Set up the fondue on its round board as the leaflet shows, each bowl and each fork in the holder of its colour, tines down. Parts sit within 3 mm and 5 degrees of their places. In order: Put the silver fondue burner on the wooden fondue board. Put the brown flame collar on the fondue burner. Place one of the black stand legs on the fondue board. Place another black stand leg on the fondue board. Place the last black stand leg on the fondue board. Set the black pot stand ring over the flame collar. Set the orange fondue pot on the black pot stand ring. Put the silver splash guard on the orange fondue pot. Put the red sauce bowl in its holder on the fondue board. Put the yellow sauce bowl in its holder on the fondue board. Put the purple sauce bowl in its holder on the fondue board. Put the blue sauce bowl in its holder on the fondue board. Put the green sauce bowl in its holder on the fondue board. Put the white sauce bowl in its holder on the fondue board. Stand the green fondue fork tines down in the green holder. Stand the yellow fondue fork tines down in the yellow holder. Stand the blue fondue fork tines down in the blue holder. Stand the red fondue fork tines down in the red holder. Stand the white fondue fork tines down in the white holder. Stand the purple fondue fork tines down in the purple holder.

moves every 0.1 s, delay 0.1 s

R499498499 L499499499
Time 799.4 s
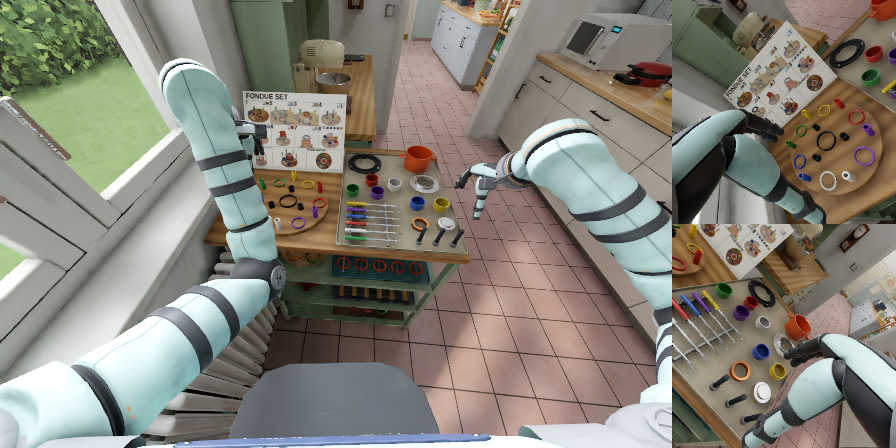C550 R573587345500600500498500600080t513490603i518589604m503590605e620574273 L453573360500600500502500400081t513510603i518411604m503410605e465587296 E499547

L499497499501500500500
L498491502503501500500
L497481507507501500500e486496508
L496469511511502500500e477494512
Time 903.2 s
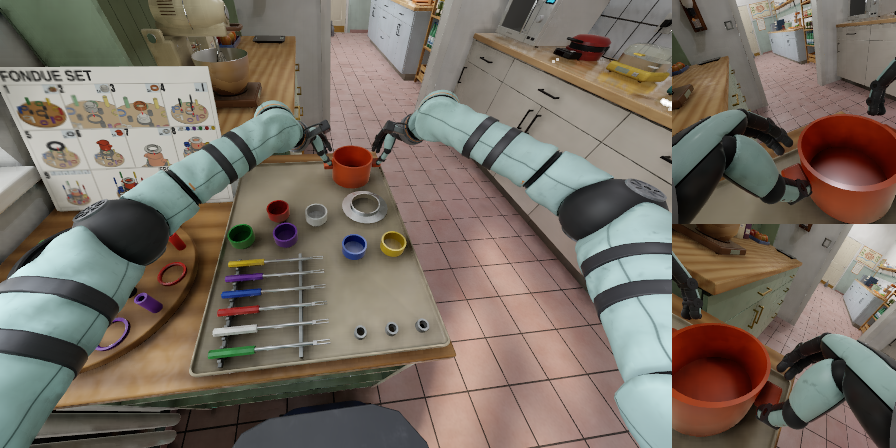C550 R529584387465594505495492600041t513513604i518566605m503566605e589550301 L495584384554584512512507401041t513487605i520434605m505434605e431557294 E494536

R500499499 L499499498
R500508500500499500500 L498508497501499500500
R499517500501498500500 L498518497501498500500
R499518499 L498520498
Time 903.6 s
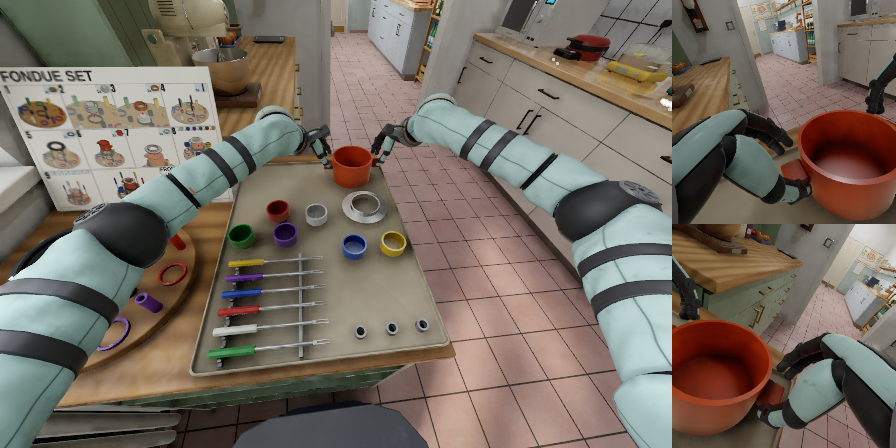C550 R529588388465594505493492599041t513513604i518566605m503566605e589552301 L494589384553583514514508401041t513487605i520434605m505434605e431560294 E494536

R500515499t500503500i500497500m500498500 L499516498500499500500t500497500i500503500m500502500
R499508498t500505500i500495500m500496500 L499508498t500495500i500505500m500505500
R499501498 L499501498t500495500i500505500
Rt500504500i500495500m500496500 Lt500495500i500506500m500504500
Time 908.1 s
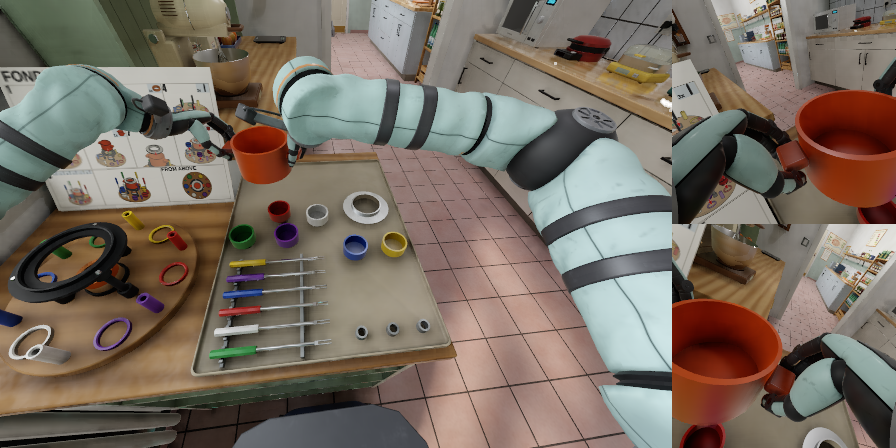C550 R479565352467594514518492598021t513523604i518560605m503554605e560532306 L444565357555584500489507401019t513477604i520441605m506452605e382552267 E494536

L494495494501500500500 B475524548
B470530558
B469532562
B470530560
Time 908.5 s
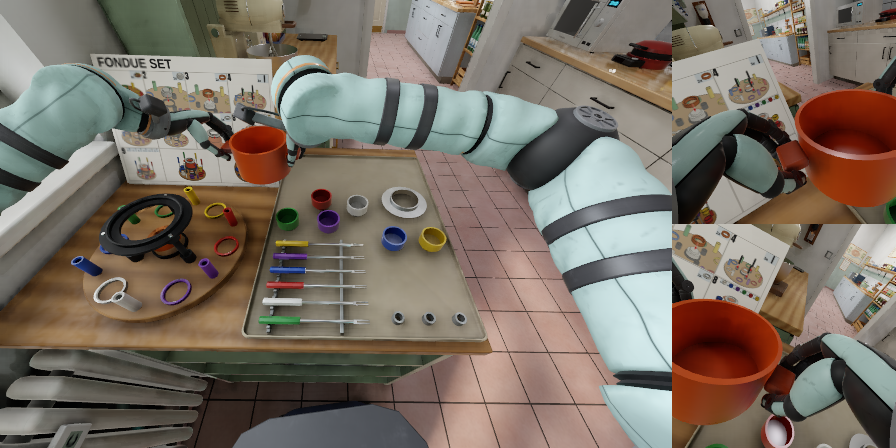C550 R479564351468594514518491598021t514523604i518560605m503554605e559532307 L444565356555584500489508401019t513477604i520441605m506452605e382552265 E494536

B474526552
L506498501 B481519538
B489510521
hold
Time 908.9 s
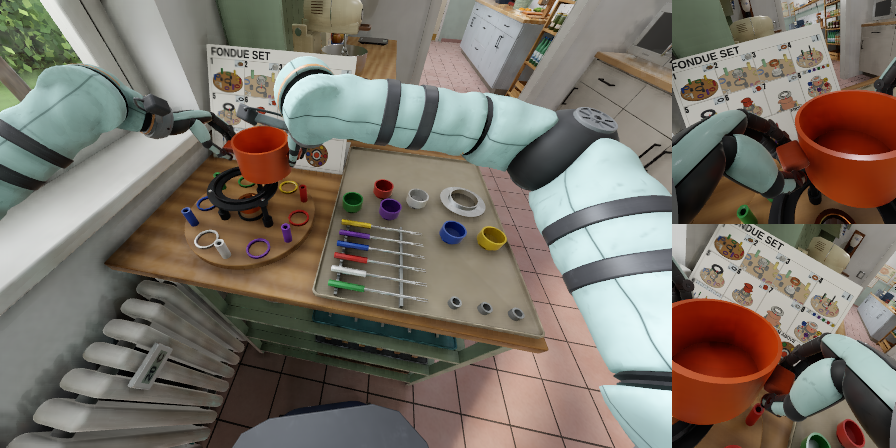C549 R480564352468594514518491598021t514523604i518560605m503554605e564532308 L445565358555583501489508401019t513477604i520441605m506452605e387552272 E494536

hold
hold
hold
hold
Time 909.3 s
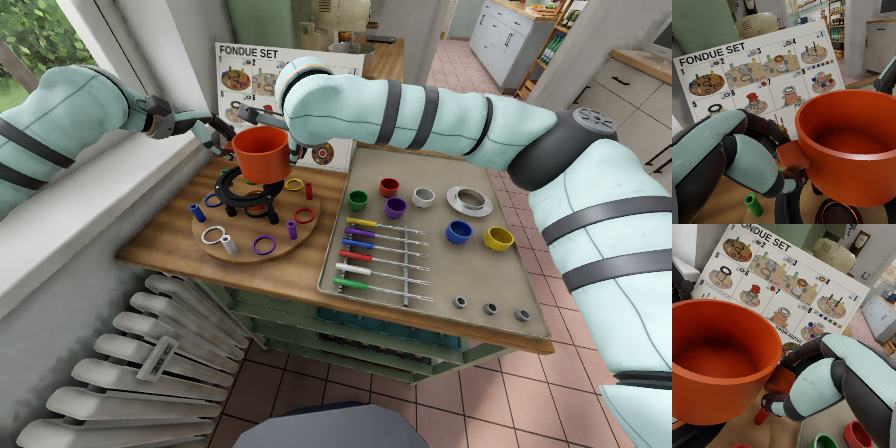C550 R479565352468594514518492598021t514523604i518560605m503554605e562532307 L445565357555584500489507401019t513477604i520441605m506452605e384552270 E494536

hold
hold
hold
hold
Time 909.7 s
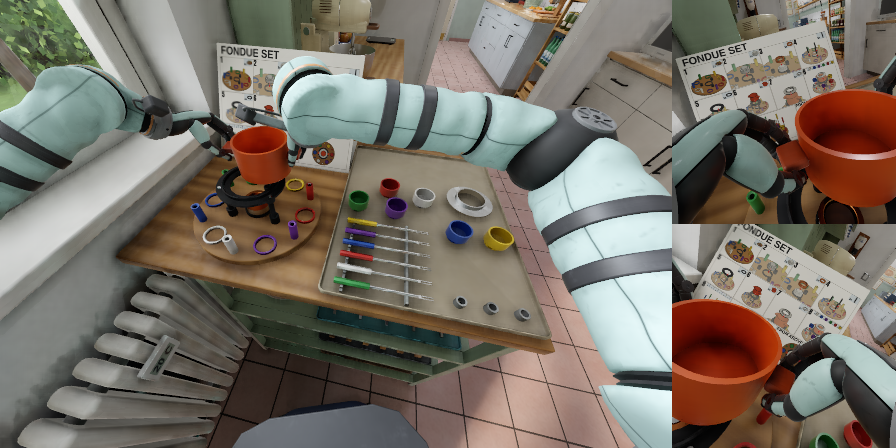C550 R479564352468594514518491598021t514523604i518560605m503554605e563532307 L445565357555584500489508401019t513477604i520441605m506452605e385552271 E494536

hold
R494492492500501500500 L493492494500501500500
R486489487500502500500 L486489490500502500500
R481492484501503500500 L482491488500503501500
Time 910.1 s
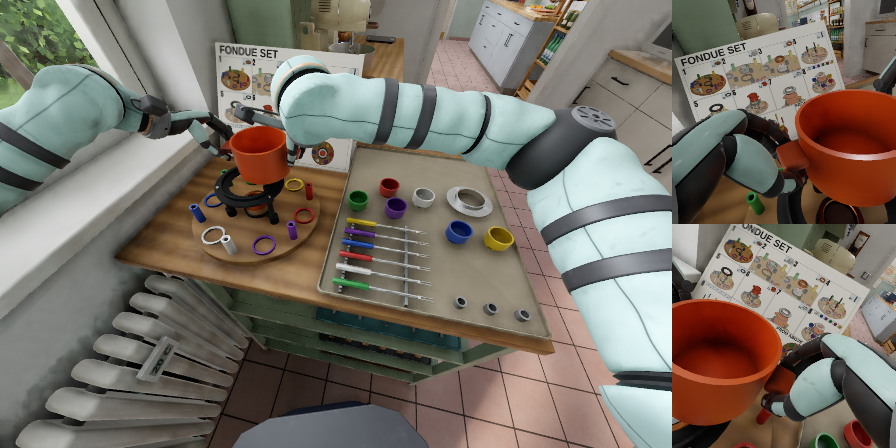C550 R477563350468594514519492598020t514523604i518560605m503554605e559530307 L442564356555584500488507401019t513477604i520441605m506452605e383551268 E494536

R481497484500503501500 L481497488500504501500
R488502489500502501500 L488503492
R496506495 L496506496
R501503498 L500503498
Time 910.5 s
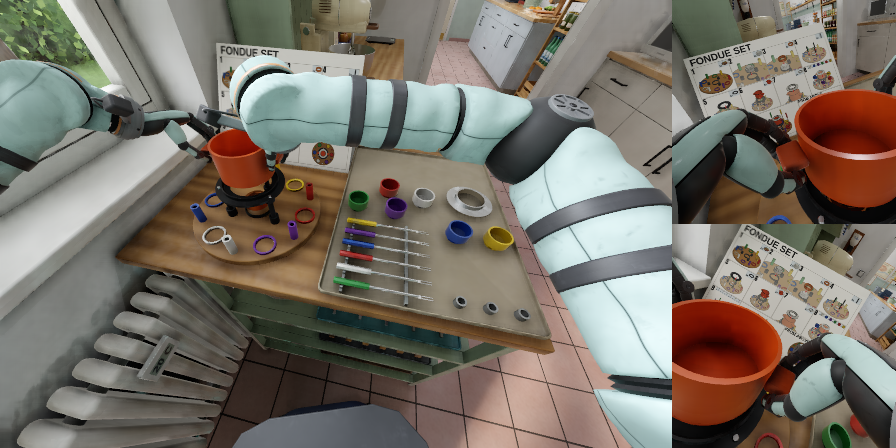C550 R470564346468593516523492597020t513523604i518560605m503554605e554530307 L436565353554584498484508402018t512477604i520441605m506452605e381552265 E494536

hold
hold
Rt499508498i499493499
hold
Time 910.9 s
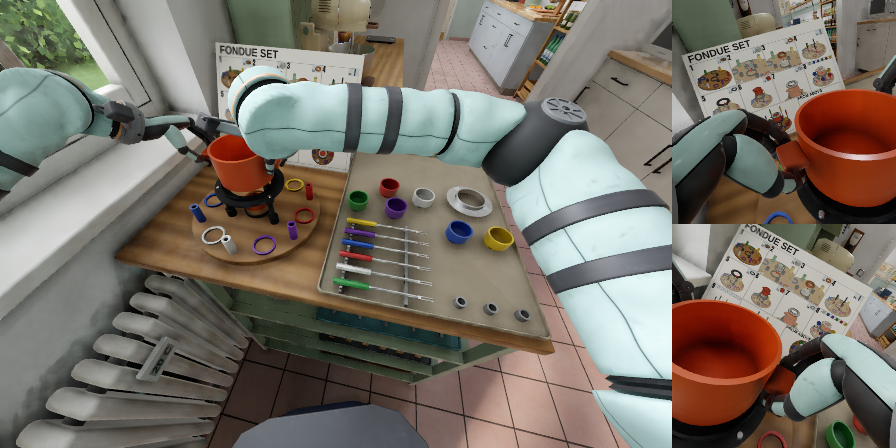C550 R470565345468593515523492597020t513523604i518560605m503554605e553530307 L436565352554584498484507402018t512477604i520441605m506452605e380552265 E494536

L501497499
L502497499
L503496499
R502497498
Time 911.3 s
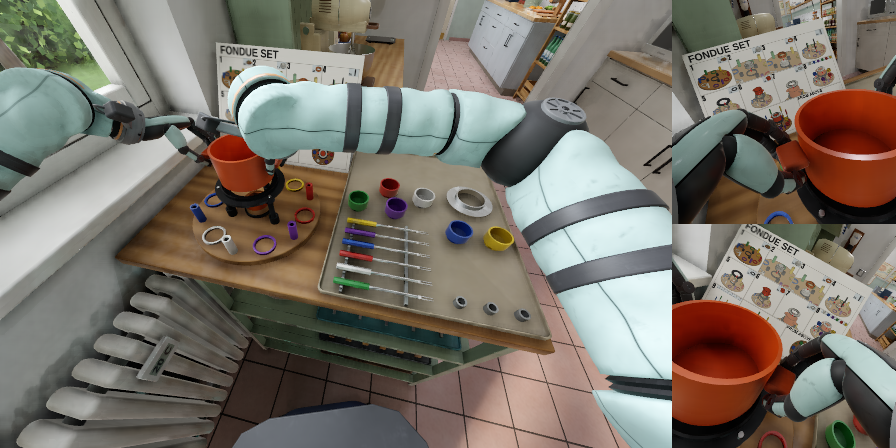C550 R470565345468593515523492597020t513524604i518560605m503554605e553530307 L436566352554584497484507402018t512477604i520441605m506452605e381552265 E494536

hold
hold
R502502498 L501503498
R502507498 L501508497
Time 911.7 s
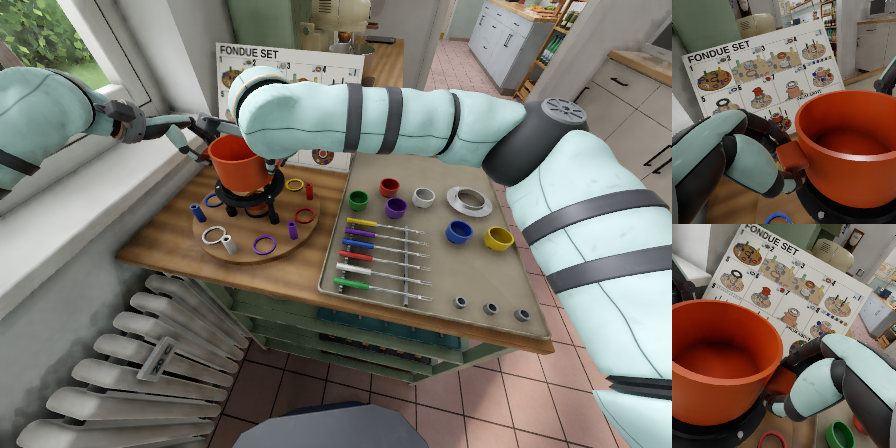C550 R470566345468593516523492597020t512524604i517560605m503554605e554531307 L436566352554584497484507402018t512477604i520441605m506452605e381553265 E494536

R501508498 L501507498
R501506498 L501505498
L501501498
L501498498
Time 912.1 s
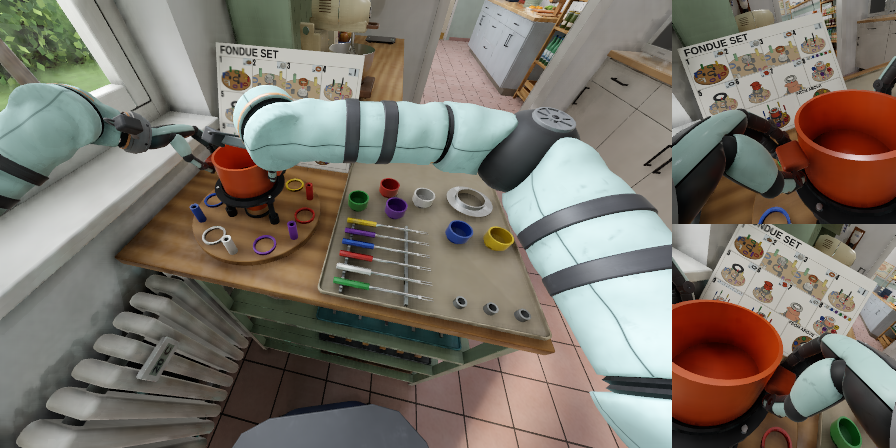C550 R470569345468593516523492597020t512524604i517559605m503554605e554533307 L436570352554584498484507402018t512477604i520441605m506452605e380555264 E494536

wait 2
R501498498t501504499i500497499m500499500 L501498499t501496499i500503500m500501500
Rt500499500i500499500m500499500 Lt500501500i500501500m500501500
R502498498i500501500m500501500 Li500499500m500499500
Rt500498500i500502500m500502500 Lt500502500i500498500m500498500
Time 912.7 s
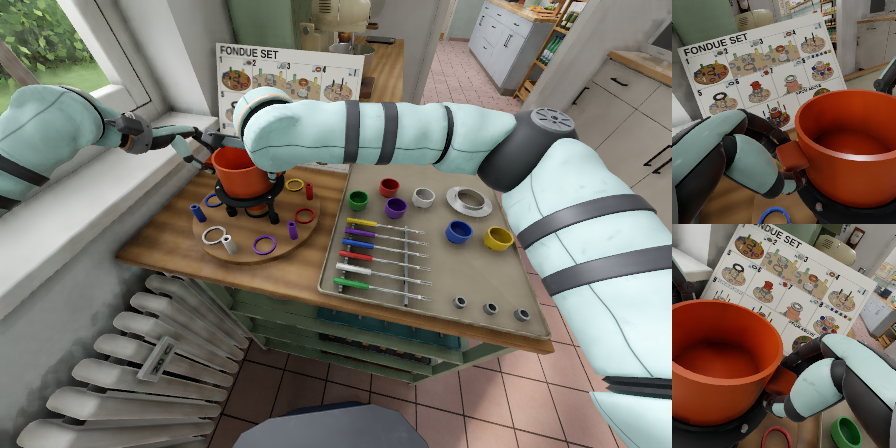C550 R470570345468593516523492597022t512522604i517560605m503554605e554533308 L436570352554584498484507402021t512479604i521441605m506452605e380555265 E494536

Rt500498500i500502500m500503500 Lt500502500i500497500m500497500
Rt500497500i500503500m500504500 Lt500503500i500497500m500497500
Rt500491500i500508500m500510500 Lt500508500i500492500m500487500
Rt500491500m500510500 Lt500509500i500491500m500483500
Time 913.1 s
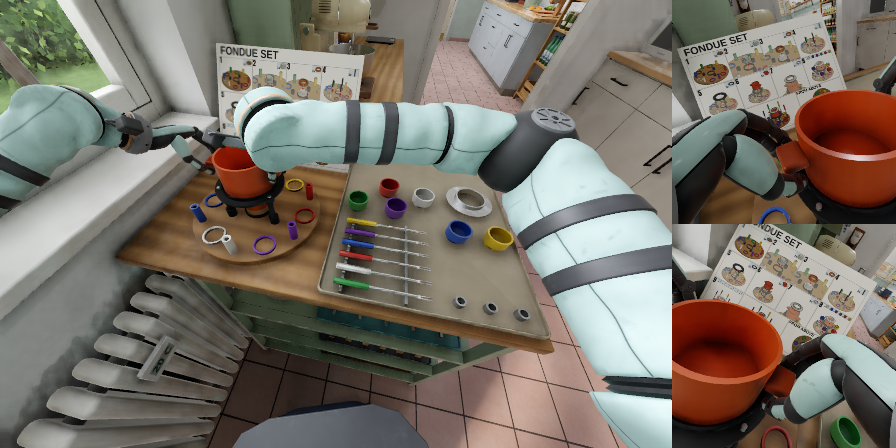C550 R470570345468593516523492597030t512519604i518564605m503559605e554533308 L436570352554584497484507402028t512482604i521437605m506447605e380555265 E494536

Ri500504500 Li500493500
Rm500504500 Li499498500
Rt501498500i500499500 Li499502500
hold
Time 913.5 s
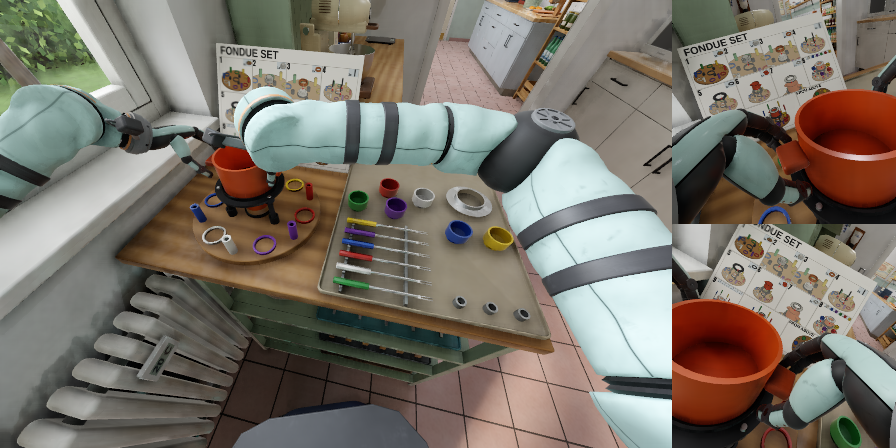C550 R470570345468593516523492597043t512512604i518568605m503567605e554533308 L436570353554584497484507402045t512489604i520431605m506433605e381555265 E494536

R501491499 L502490498i500502500
R501477499 L501476499
R510469500500501499500 L501463496501499500500
R525472502499504498500 L502453491501498500500
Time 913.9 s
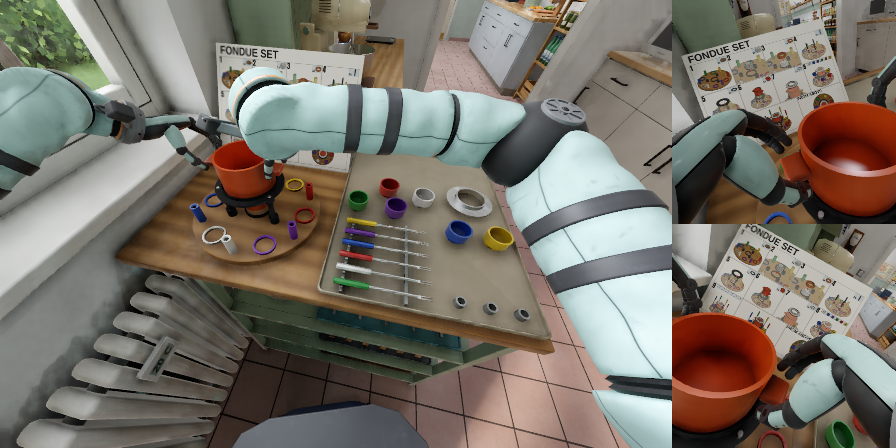C550 R471562346469594515523492597043t513511604i518568605m503567605e555528307 L436561352554584498485508401045t512490604i520432605m506432605e381550265 E494536

R539480503498506498500t500494500i500505500m500506500 L502448484501496500500
R549491505497507497500t500489500i500511500m500511500 L502449477501494501500
R552499506496508497500t500484500i500516500m500516500 L501451473502492501500
R552504506496509497500t500483499i500516499m500517500 L500452470502491501500
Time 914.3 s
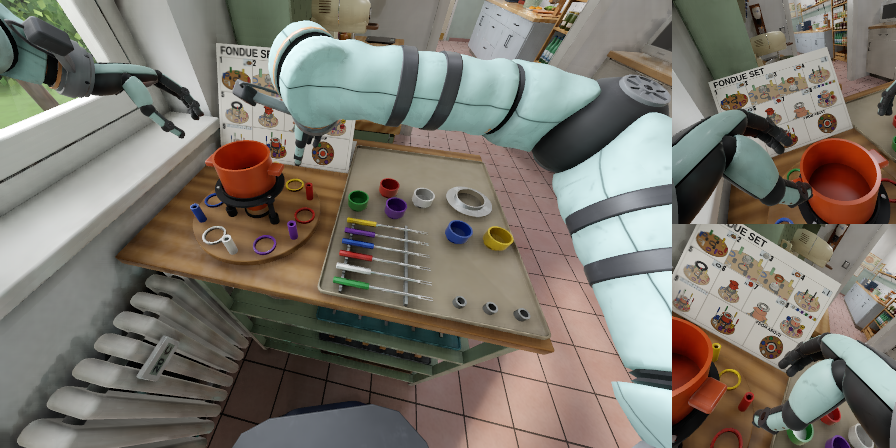C550 R491558348473595515533494594062t513502605i518578606m503577605e568524305 L436539343553584505494510401045t512490604i520432605m506432605e377538260 E494536

R553507505496509496500 L500453467502491501500
R553508505497508496500 L501455465502491500500
R552508506497508496500 L501456464502490500500
R552509506496508496500 L501457463502490501500
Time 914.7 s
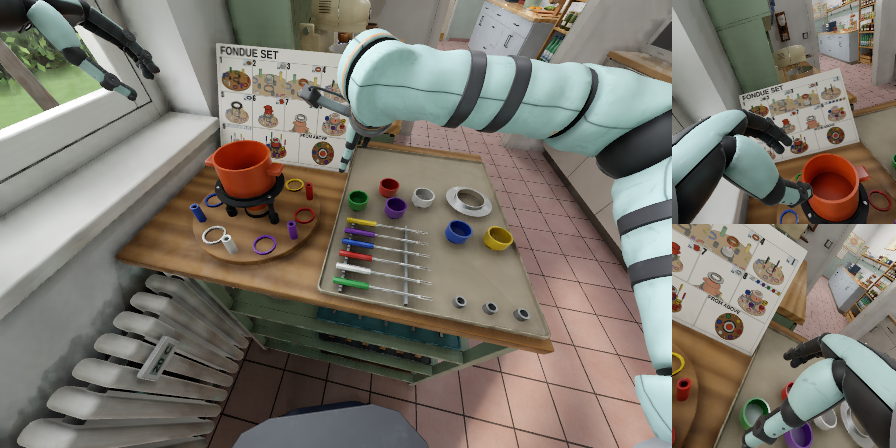C550 R514561351480597513544497590080t513490603i518588605m503589605e584524301 L436520329551584517509514401045t512490604i520432605m506432605e374526250 E494536

R552511506496508496500 L501457462502490501500
R551511506497509496500 L501458462502489501500
R551512506497508496500 L501459461502489501500
R551513506497508496500 L501459461503489502500
